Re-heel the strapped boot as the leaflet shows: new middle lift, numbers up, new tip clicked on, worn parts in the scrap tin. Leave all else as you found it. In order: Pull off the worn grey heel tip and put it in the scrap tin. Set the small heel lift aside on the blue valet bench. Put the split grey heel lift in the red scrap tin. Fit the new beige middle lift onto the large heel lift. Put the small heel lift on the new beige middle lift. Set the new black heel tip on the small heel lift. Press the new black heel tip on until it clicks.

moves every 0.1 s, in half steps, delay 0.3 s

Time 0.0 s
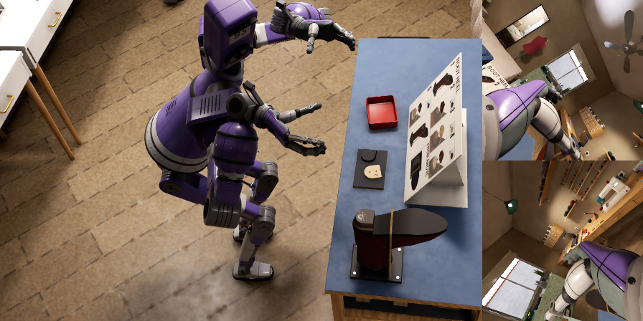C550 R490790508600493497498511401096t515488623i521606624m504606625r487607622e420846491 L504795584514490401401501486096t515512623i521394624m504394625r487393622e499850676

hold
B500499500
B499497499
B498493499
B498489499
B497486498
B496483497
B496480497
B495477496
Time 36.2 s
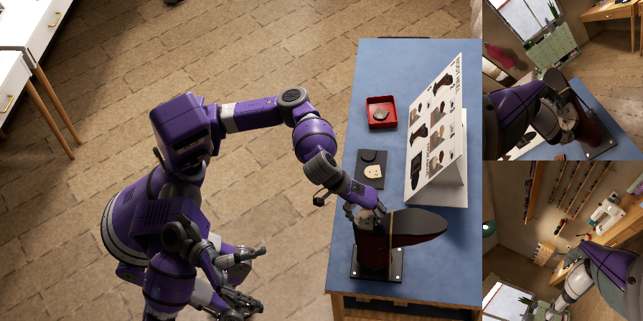C550 R451790407599493487487511401096t515488623i521606624m504606625r487607622e379846398 L514867487500600500402500521049t515485624i524422625m506422625r490459558e475833566

L507442514
L514450524
L518468528
L516482524
L510494513
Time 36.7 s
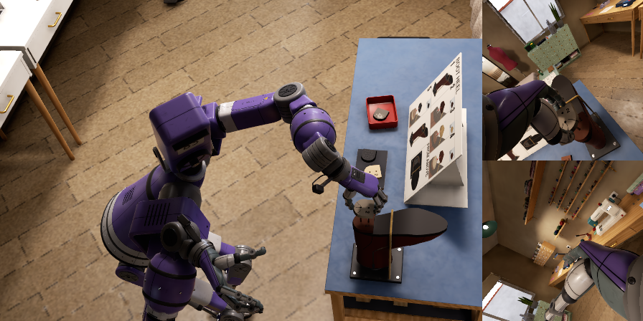C550 R451790407599493487487511401096t515488623i521606624m504606625r487607622e379846398 L515853490500600500402500521049t515485624i524422625m506422625r490458556e474827566

L503498505
hold
hold
L503504518498498496500e499496526
L506508539495494491500
L509510557490492484500
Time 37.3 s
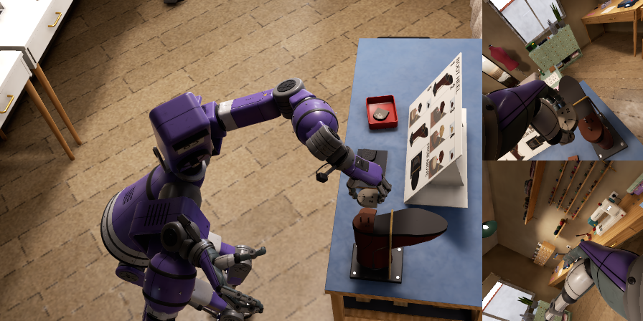C550 R451790407599493487487511401096t515488623i521606624m504606625r487607622e379846398 L517850494500600500402500521049t515485624i524422625m506422625r490458556e474826568

L510514569487490478500
L509514573485490472500
L509514573486488470500
L509514570486488470500
L509516570486486470500e477528580
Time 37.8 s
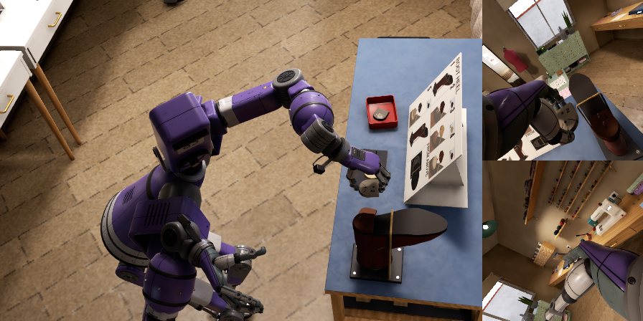C550 R451790407599493487488511401096t515488623i521606624m504606625r487607622e379847398 L520853507515599492402516513048t515485624i524422625m506422625r490458556e473831588

L510518576488484471500
L512520583491482474500
L516522589494478485500
L520522595497476495500e468516554
L522524599498474499500e465510554
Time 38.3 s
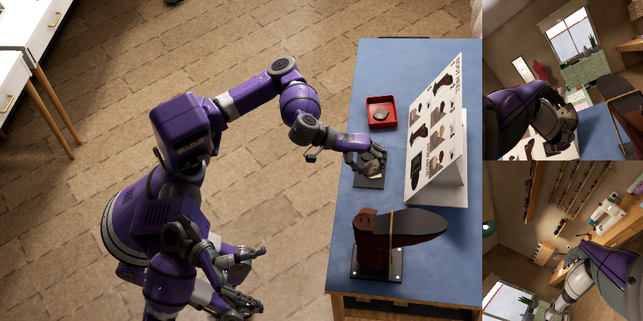C550 R451790407599493487488511401096t515488623i521606624m504606625r487607622e379847398 L524857527544588484410544497048t515485624i524422625m506422625r490458556e466840610

L520526600500474500500e466514547
L520526598499474502500e467516543
L518526596497472500500e467514540
L518528596497472500500e468514536
L520528595497472500500e470508530
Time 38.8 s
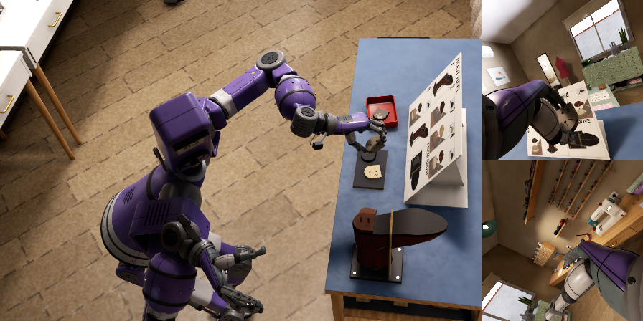C550 R451790407599493487488511401096t515488623i521606624m504606625r487607622e379846398 L529863554551586493416548476048t515485624i524422625m506422625r490458556e457844623

L522530599498472499500
L520532595498474499500
L520536595496474499500t503473495r500499500
L521534596497474497500
L520538595497476497500
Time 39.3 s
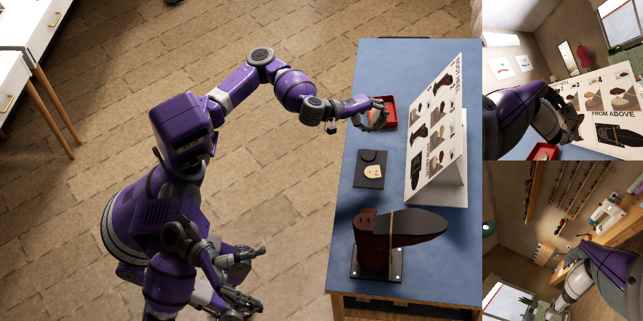C550 R451790407599493487488511401096t515488623i521606624m504606625r487607622e379847398 L534871581552585504425547454048t515485624i524422625m506422625r490458556e448848632

L518540591497476497500e480508515
L518544594497476497500e487504510
L518546591497478497500
L518552588498480499500
L517554582499482502500
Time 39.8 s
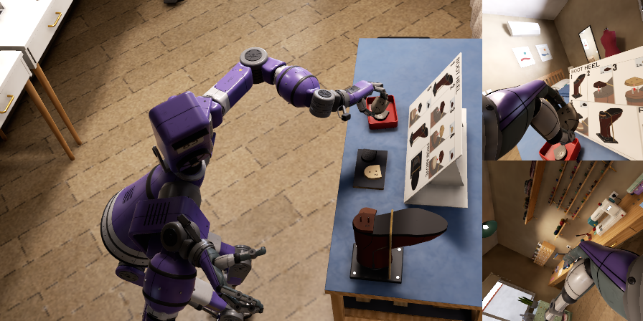C550 R451790407599493487488511401096t515488623i521606624m504606625r487607622e379846398 L539882607551585513439547436049t516486625i524422625m506422625r490457556e443851636

L516554571497486510500
L513550556493488515500
L510542535493492515500
L506538521494494510500
L502520510
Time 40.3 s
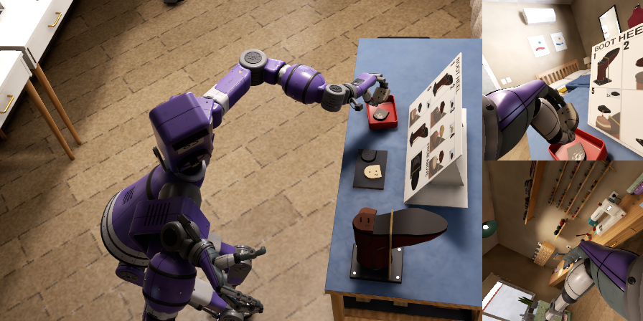C550 R451790408599493487488511401096t515488623i521606624m504606625r487607622e379846398 L544896629545587518449542425049t516486625i524422625m506422625r490457556e443854636

L500506503499500502500
hold
hold
L501508498499500507500
L503518500496500515500e513494490
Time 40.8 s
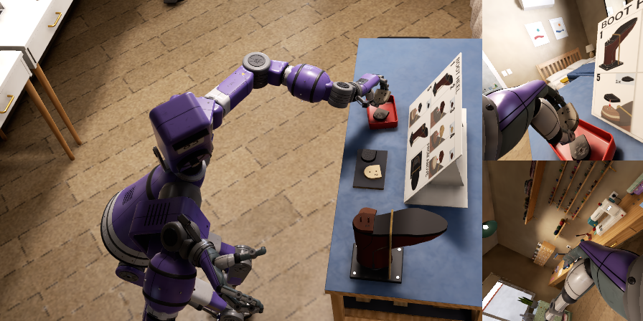C550 R451790407599493487487511401096t515488623i521606624m504606625r487607622e379846398 L545903633539591516449536422049t516486625i524422625m506422625r490457556e444856635

L506524499491500524500
L504522501487500528500
L504524501487500531500
L506526502487500531500
L504526501488500529500
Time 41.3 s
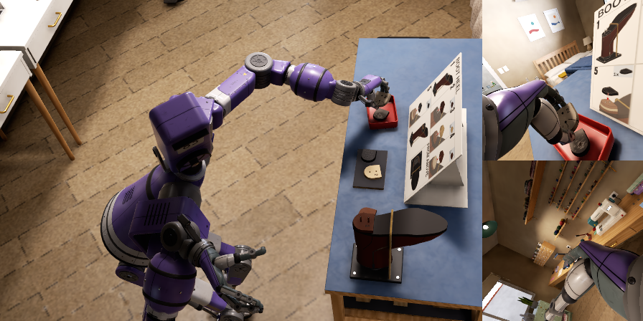C550 R451790407599493487487511401096t515488623i521606624m504606625r487607622e379846398 L545907633526596511445525420049t516486625i524422625m506422625r490457556e448855631

L504528501489500525500t501479496i499510498m499509498
L503536500494500513500t500493500i500504500m500503500
L500542500499500504500t500501500i500499500m500499500
L499536502t500501500i500499500
L500524500
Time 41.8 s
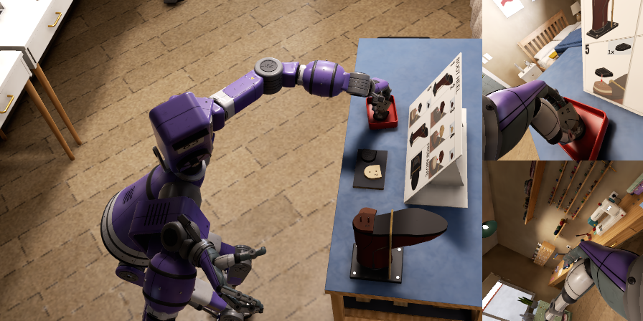C550 R451790407599493487487511401096t515488623i521606624m504606625r487607622e379846398 L545914633501600500441501419049t516486625i524422625m506422625r490457556e456857624

L500512500t500501500i500499500m500499500
Lt500504500i500495500m500495500
Lm500495500r500502504
Lt499502500i500498500m500497500r500501505
Lt499500500r500501505
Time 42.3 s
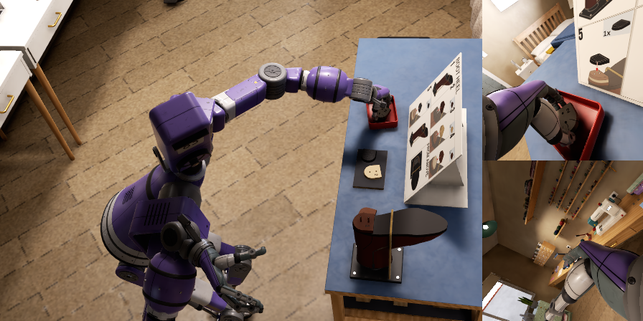C550 R451790407599493487487511401096t515488623i521606624m504606625r487607622e379846398 L545921633500600500441500419054t516489625i524420625m506420625r490457556e456859623

Lt499499500r500501506
hold
Lr500501504
hold
hold
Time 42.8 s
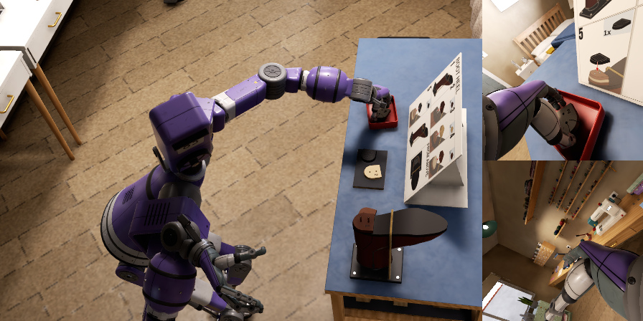C550 R451790407599493487487511401096t515488623i521606624m504606625r487607622e379846398 L545921633500600500441501419059t515491625i524417625m506416625r490459563e456859623

L500480500
L500456497t500503500i499496500m500497500
L498436490502506494500e485470521
L494430482506512487500e472470534
L489438467508516481500i500499500e466478537
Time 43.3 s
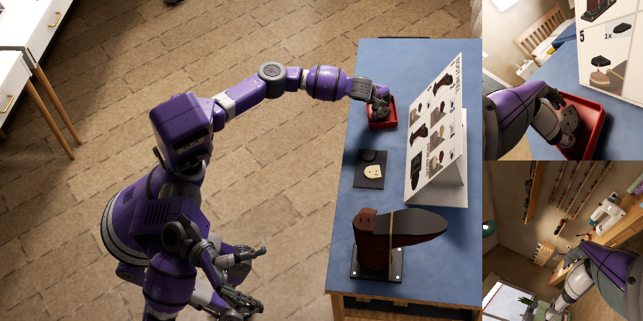C550 R451790407599493487487511401096t515488623i521606624m504606625r487607622e379846398 L545918633500600501441501419059t515491625i524417626m506416625r490460566e456858623

L484454450511520475500e462488536
L482468443512522473500
L481478442512524473500
L483484442512524476500
L483488442512524476500
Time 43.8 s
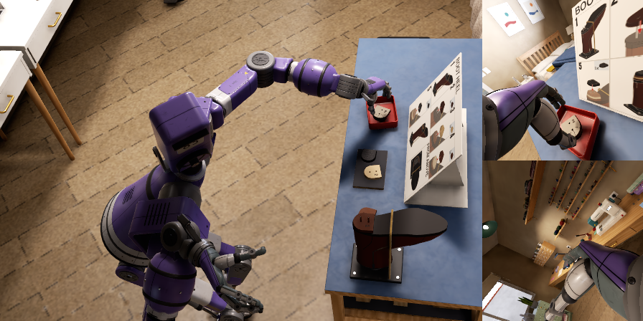C550 R451790407599493487487511401096t515488623i521606624m504606625r487607622e379846398 L542902623520598508431520430065t515493625i523413626m506413625r490460566e446852633

L482490441512526476500
L482492441512528479500
L483494436513528482500
L481496429513530485500e493504505
L480496424511534493500e500498500
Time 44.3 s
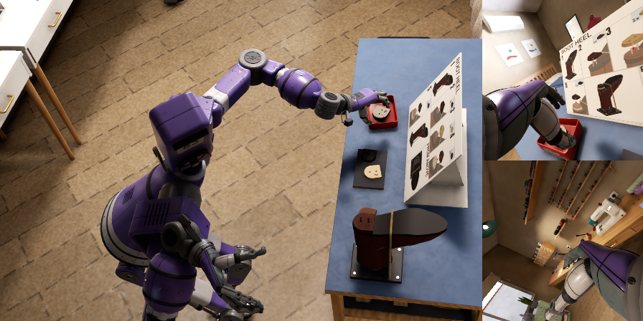C550 R451790407599493487487511401096t515488623i521606624m504606625r487607622e379846398 L539898607544589512424544452065t515493625i523413626m506413625r490460566e440854637

L480498421510534501500e504498498
L480502415509534505500e511500493
L481508414506532508500e519500487
L485512427504526514500e523494485
L488520440503520518500e524496484
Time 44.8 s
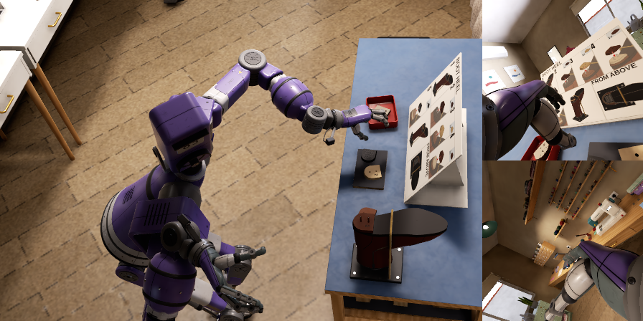C550 R451790407599493487487511401096t515488623i521606624m504606625r487607622e379846398 L533897586551586506416551482065t515493625i523413626m506413625r490460566e441855637

L494526461502514517500
L496530476501510511500
L498522490
hold
hold
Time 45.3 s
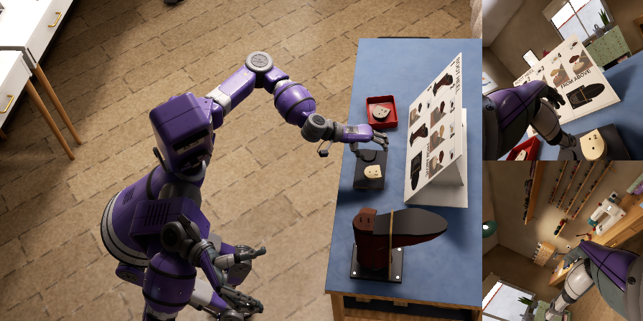C550 R451790407599493487487511401096t515488623i521606624m504606625r487607622e379846398 L530903571540592500408540499065t515493625i523413626m506413625r490460566e447855633

hold
hold
L497510495501500508500
L495522491502500517500
L498530490501500524500
L501534493500500528500
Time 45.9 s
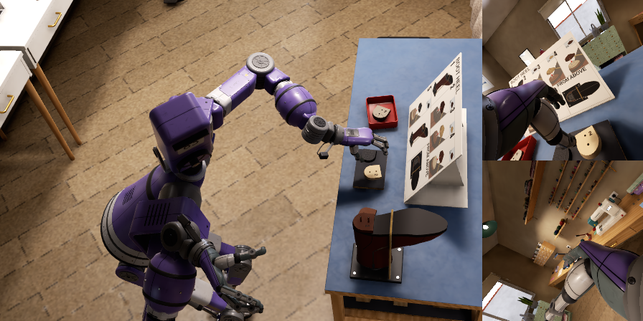C550 R451790407599493487487511401096t515488623i521606624m504606625r487607622e379846398 L530904571539592500408539499065t515493625i523413626m506413625r490460566e447855633

L503536497497500531500
L504536498499500533500
L504534498498500530500
L503532497499500523500
L501528498500500513500
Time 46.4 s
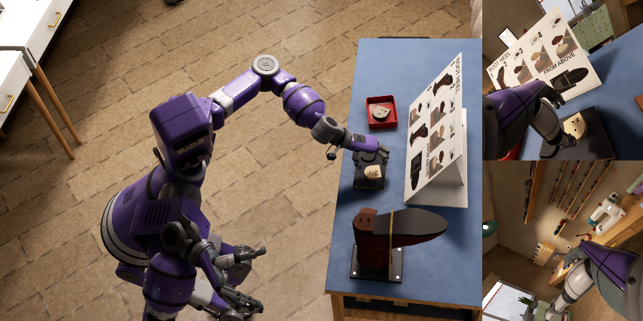C550 R451790407599493487487511401096t515488623i521606624m504606625r487607622e379846398 L529915569512599499401512499065t515493625i523413626m506413625r490460566e452855627

L500526503499500507500t500499500i500502500m500502500e506502492
L499522502t500498500i500501500
L500514500t500490500i500505500m500506500r500500498
L500508500t500498500i500502500m500501500r500500501
Lt500492500i500505500m500505500r500500499
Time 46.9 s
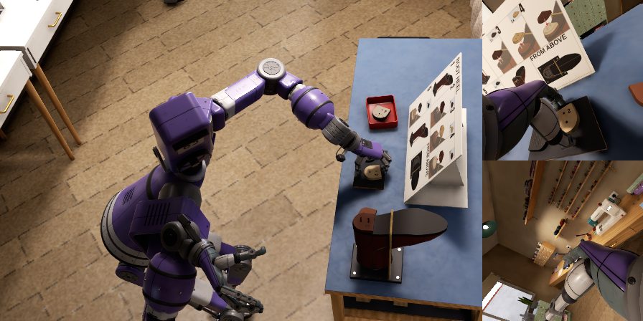C550 R451790407599493487487511401096t515488623i521606624m504606625r487607622e379846398 L529922569499600498400499499064t515493625i523414626m506415625r490460566e455855624

Lt500500499i500502500m500503501r500500501
Lt500497500i500505500m500508501
Lt500496500i500505500m500505500
Lm500505500
Lt500501500i500499500m500506500
Lt500496500i500503500m500502500
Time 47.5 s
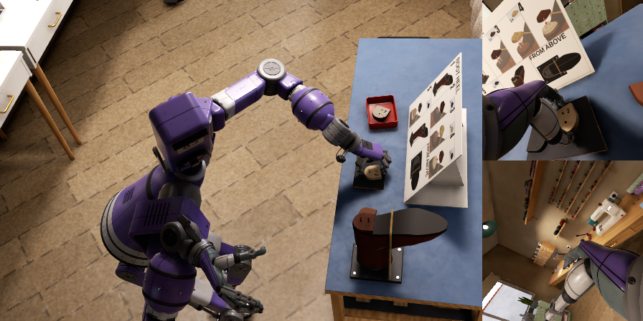C550 R451790407599493487487511401096t515488623i521606624m504606625r487607622e379846398 L529922569500600498400500499053t515487625i523420626m506419626r490460566e455856624

Lt501485498i499508499m500507499r500500498
Lt502475495i499513498m500511497r500500497
Lt502473494i499513498m500512497
Lt502473494i499515497m499514497r500500497
Lr500500497
hold
Lr500500497
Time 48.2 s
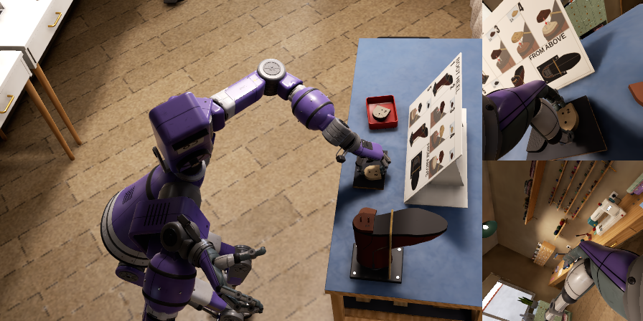C550 R451790407599493487487511401096t515488623i521606624m504606625r487607622e379846398 L529922569500600498400500499049t515485624i524421625m507421625r490460563e455856624

L499504502
L499490502
L499476502501500498500r500499498
L498462499501500490500
L495458496500500482500
